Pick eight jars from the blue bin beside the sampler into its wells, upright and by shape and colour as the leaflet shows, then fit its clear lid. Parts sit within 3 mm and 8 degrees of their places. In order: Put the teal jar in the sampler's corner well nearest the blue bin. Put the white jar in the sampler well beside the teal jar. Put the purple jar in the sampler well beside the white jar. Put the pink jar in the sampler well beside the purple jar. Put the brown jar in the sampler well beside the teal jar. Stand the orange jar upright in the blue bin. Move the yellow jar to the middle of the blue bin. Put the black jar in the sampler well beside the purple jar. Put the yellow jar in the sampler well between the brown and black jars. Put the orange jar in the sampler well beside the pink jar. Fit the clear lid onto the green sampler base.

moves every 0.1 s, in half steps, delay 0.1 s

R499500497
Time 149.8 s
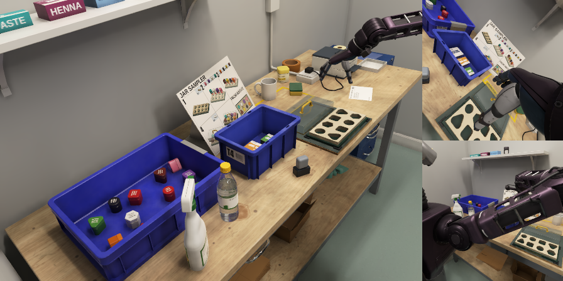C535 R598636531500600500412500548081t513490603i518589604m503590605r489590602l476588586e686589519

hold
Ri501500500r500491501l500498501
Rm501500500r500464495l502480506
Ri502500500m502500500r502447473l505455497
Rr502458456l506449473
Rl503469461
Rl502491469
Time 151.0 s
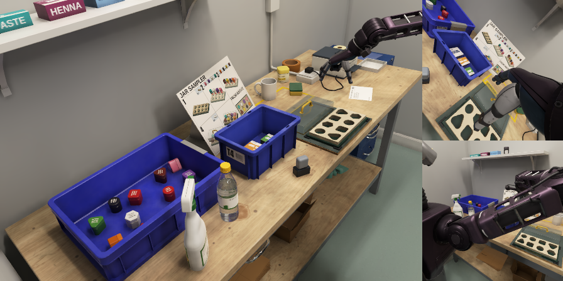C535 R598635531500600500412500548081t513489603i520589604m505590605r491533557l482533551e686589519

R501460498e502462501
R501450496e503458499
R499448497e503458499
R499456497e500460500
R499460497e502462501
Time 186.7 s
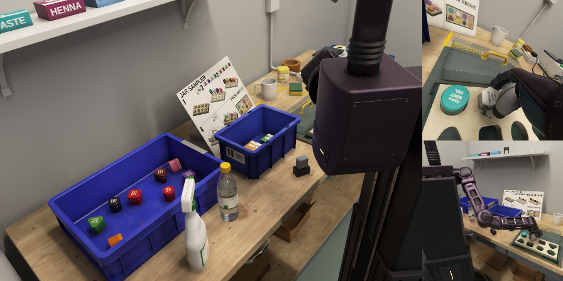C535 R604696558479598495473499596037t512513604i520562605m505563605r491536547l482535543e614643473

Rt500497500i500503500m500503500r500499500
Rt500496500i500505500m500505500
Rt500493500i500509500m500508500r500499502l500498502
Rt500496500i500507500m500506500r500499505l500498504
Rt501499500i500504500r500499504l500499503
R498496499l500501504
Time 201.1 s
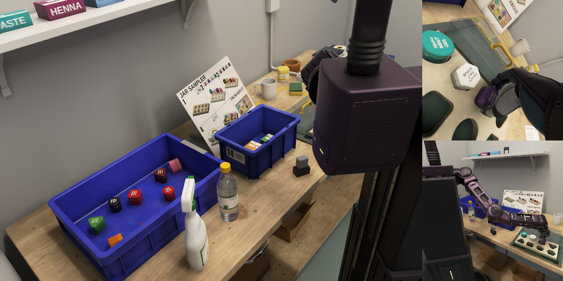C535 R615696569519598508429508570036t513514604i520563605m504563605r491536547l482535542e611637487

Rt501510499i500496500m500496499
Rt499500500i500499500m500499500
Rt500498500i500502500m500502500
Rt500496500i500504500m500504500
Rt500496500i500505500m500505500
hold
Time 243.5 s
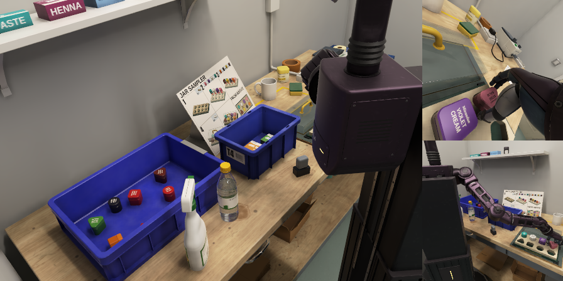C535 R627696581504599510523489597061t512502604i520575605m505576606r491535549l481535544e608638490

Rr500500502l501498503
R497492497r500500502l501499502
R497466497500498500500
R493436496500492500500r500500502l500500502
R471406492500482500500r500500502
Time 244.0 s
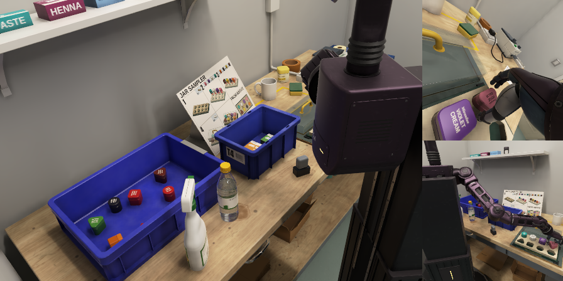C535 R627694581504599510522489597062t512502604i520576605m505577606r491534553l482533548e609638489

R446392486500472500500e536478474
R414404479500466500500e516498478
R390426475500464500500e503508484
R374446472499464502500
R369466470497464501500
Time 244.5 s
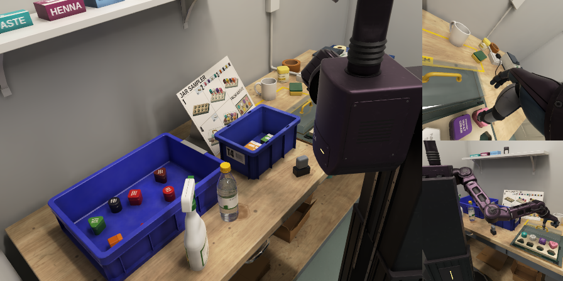C535 R611670578502599512498488599062t512502604i520576605m505577606r491534555l482533550e616636482

R363478468497464501500
R365486469497466501500
R364490464497464501500
R364490460499464502500
R366492454499464502500
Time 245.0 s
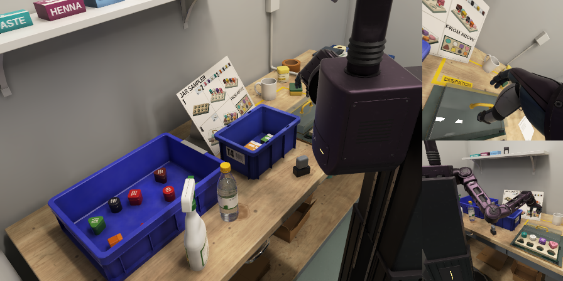C535 R576664569499599511467490594062t512502604i520576605m505577606r491534555l482533550e613638484

R367492451497464501500e477502530
R368492447497466501500e476498534
R369492443497466501500
R373494440499464502500
R374494436499464502500
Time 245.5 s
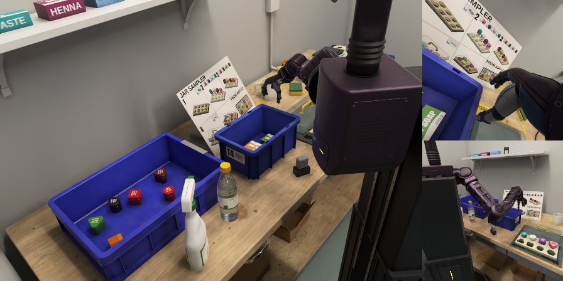C535 R541662556495600509439490579062t512502604i520576605m505577606r491534555l482533550e606639491

R377494433498466499500e456492548
R378494429498466499500e454484554
R381496426499464502500e452470560
R382496424499464502500e442472559
R385498423498466499500e427480553
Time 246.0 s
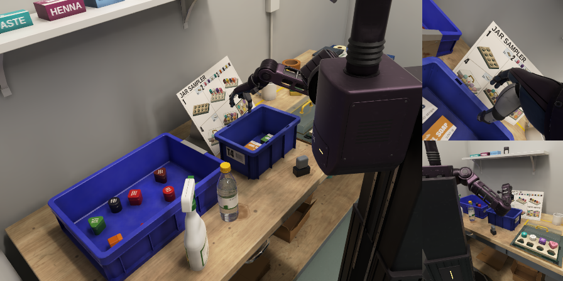C535 R509661538493600506417491555062t512502604i520576605m505577606r491534555l482533550e594636504

R383496420497466501500
R382496420497464501500
R385498423499466502500
R409502439499472502500
R434504457499480502500
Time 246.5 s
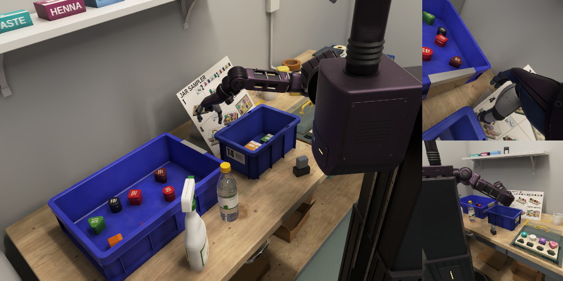C535 R479661517492600503404492527062t512502604i520576605m505577606r491534555l482533550e571631516

R466502476499490502500
hold
hold
hold
hold
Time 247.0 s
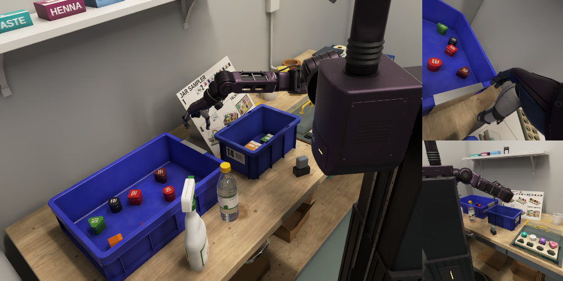C535 R471661511492600502402491518062t512502604i520576605m505577606r491534555l482533550e563629518

hold
R497500497
R497500497
R497500497
hold
hold
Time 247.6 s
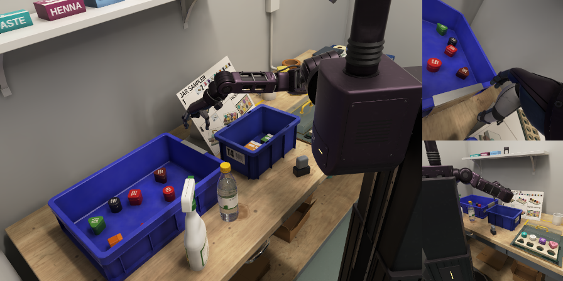C535 R470662511491600502402491518062t512502604i520576605m505577606r491534555l482533550e562629518

hold
B503503505
B512511519
B523522536
B530530549
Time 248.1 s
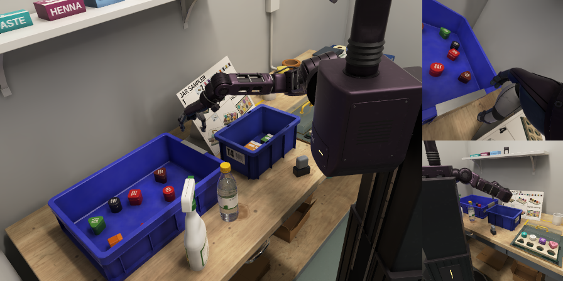C535 R465661505491600501402491515062t512502604i520576605m505577606r491534555l482533550e558629515

B532531553
B529527547
B519518530
B507507511
hold
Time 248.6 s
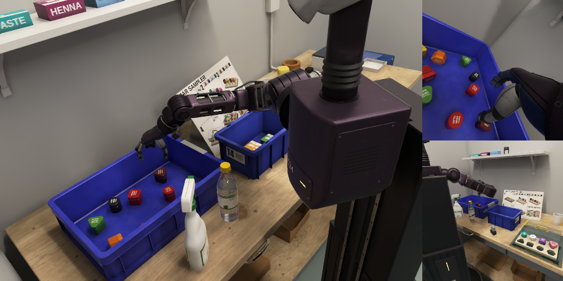C535 R435662469492600501400492499062t512502604i520576605m505577606r491534555l482533550e527629495

hold
hold
hold
hold
hold
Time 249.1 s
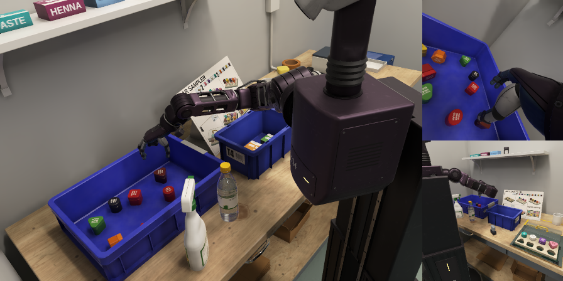C535 R437662471491600500400491499062t512502604i520576605m505577606r491534555l482533550e527629495

hold
hold
hold
R499502504496512499500
R498506512490526499500
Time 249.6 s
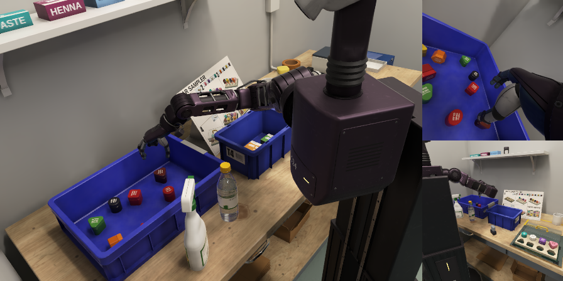C535 R437662471491600500400491500062t512502604i520576605m505577606r491534555l482533550e527629495

R497518522485540499500
R496528530483550501500
R494536536480554502500
R493540538480554504500
R495544540482554504500
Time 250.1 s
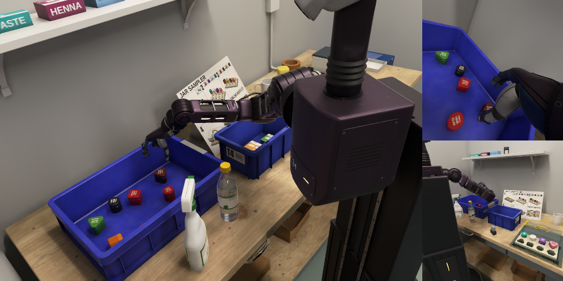C535 R436668479489599488409495542062t512502604i520576605m505577606r491534555l482533550e527638490

R495550545483556507500
R494564555484556509500
R493576559486552510500
R494576542490536509500
R499566523496520505500
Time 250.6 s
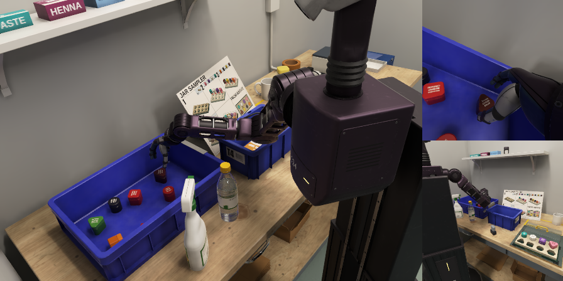C535 R434685492474595481440500580062t512502604i520576605m505577606r491534555l482533550e527649479

R499538508499508502500
hold
hold
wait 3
R502498501
hold
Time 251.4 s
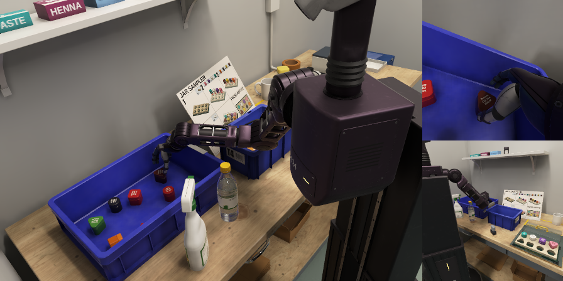C535 R433692494472594481444500583062t512502604i520576605m505577606r491534555l482533550e527653475

hold
hold
R499516496500502500500
R499532496
R497534495499502502500
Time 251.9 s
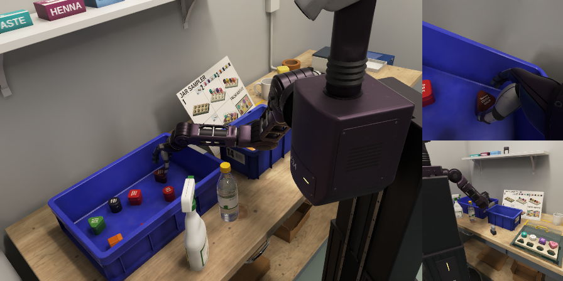C535 R433693495472594481445500583062t512502604i520576605m505577606r491534555l482533550e527653474

R499526496
R501518498
R501512498
hold
hold
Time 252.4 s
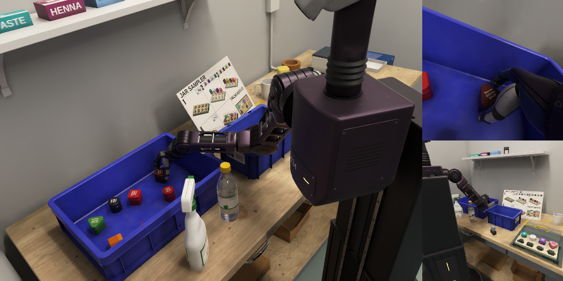C535 R433700494471594481445500584062t512502604i520576605m505577606r491534555l482533550e526655472

hold
Rt500506500i500495500m500495500
hold
Ri500495500m500495500
Rt500505500i500495500m500495500
Rt500505500i500495500m500495500
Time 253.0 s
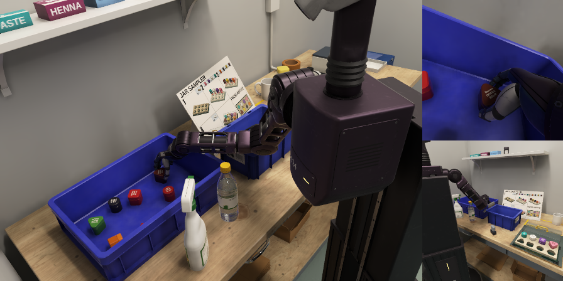C535 R433700494471594481445500584052t512507604i520571605m505572606r491534555l482533550e526655471

Rt500505500i500495500m500495500
Rt500504500i500495500m500495500
Rt500499500i499500500m500494500
R501482498t500504500i499498500m500498499e502492511
R503452499t501513499i499495500m500496499r500500498l500501498e506486521
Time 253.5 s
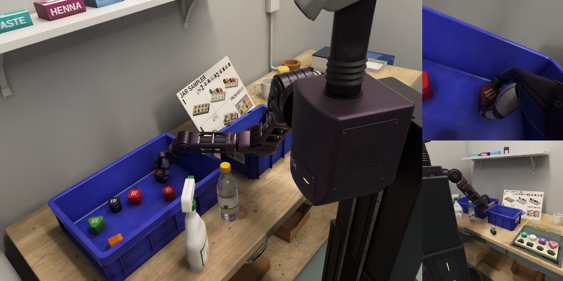C535 R433700494471594481445500584044t512510605i520566605m505566606r491534555l482533550e526655471

R503418499504496499500t501520497i499492499m500494498l501500498e506478532
R504386499509488499500t501519497i499491499m500492498r500500498l501500498
R508372501513480498500t501519496i499489498m500490497r500500498l501501498
R511366504516470497500r500500498l501500498
R520366511520464498500r500500498l500500498e520424572
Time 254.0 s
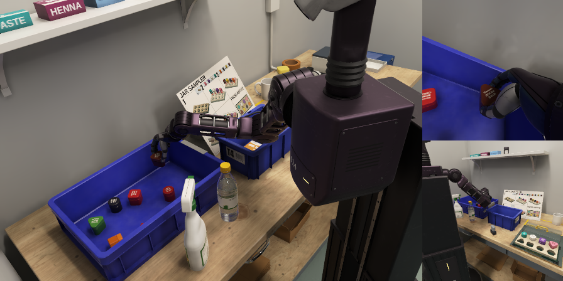C535 R434677495472595485439495579041t512513604i519566605m505566605r491534553l482533547e528648481

R528366516521458501500m500491498r500500498l500500498e535406577
R540374520522456503500e543418559
R552378528521456505500r500500498l500500498e554444535
R567394540521462505500e565460520
R584414550521466507500r500501498l500501499e574478506
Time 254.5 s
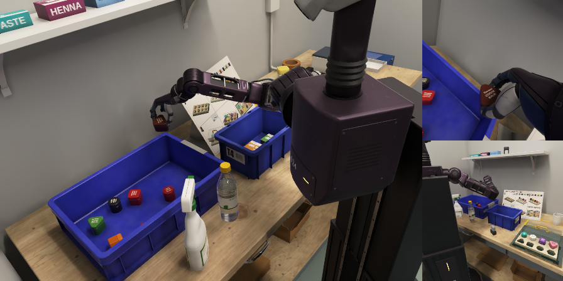C535 R443643501475597494415481550041t512512604i519565605m506565605r492534550l482533545e538629496

R598444559518474508500e580506487
R608470568518484508500
R613492570516492508500
R615508566513500506500m499491498r500501499l500501499
R618516563511508506500
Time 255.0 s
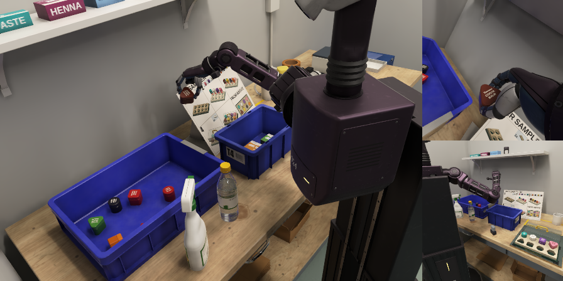C535 R469630517468595504409468528041t512512604i519565605m506565605r492535548l482534544e558630492

R622518558509516505500
R622520550506524502500
R622522544503530499500
R623524537500534500500
R623526529496540499500
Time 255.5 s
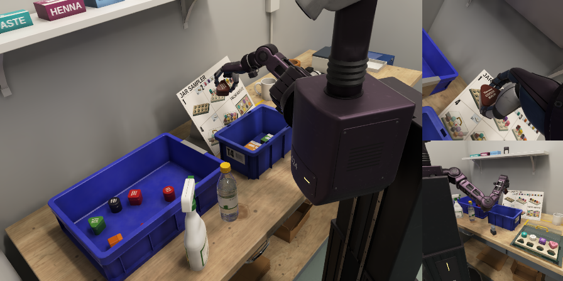C535 R501635533466593516416463540041t512512604i519565605m505565605r492536547l482535543e577637478

R625528523492544497500
R625528517491546497500
R626530509488548498500e527514444
R626530503485550499500e520516448
R625534498483550501500e521510450
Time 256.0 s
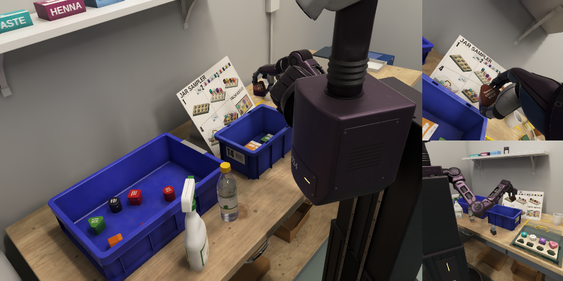C535 R536643540474594521439467572041t512512604i519565605m505565605r492536547l482535543e588640462

R625534494482550504500e522504453
R625536487481548506500e520500454
R625538481480546508500e519498458
R623542479480544510500e515498463
R621548480482542511500e510502470
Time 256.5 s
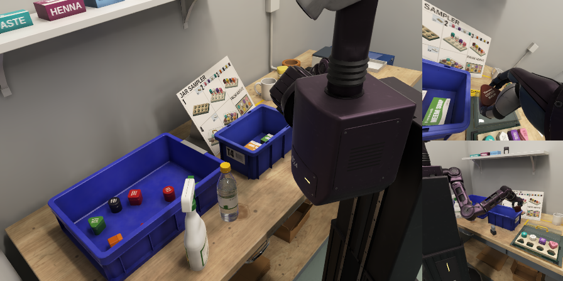C535 R570653539478596515478481596041t512512604i519565605m505565605r492536547l482535543e594641449

R615560480483540511500e494514481
R608572482485536514500e486518491
R592590483487530513500e484516497
R570606486490526511500e482518502
R546604490493522508500
